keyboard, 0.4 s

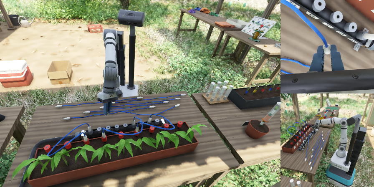R -152 626 569, -9 92 -37, -64 -34 -69, 12. Base. Camera 726, 4 64 77, 100 -6 0

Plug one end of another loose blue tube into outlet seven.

> d2 r13 s11 k7 e9 l12 x12
